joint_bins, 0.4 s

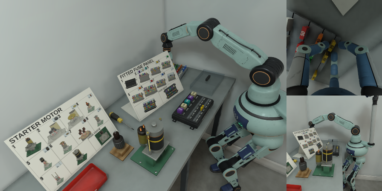R joints 56 52 58 18 68 -25, 366 -514 52, 9 12 -99, 79 -61 0, 25, tips 0 -22 147, 17 10 147, -17 10 147. Torso joints 207. Base. Camera 651 717 774, -5 -80 -60, -99 14 -10

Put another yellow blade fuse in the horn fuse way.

128 130 129 128 125 127 45 128 128 128 128 128 128 128 128 128 128 128 128 128
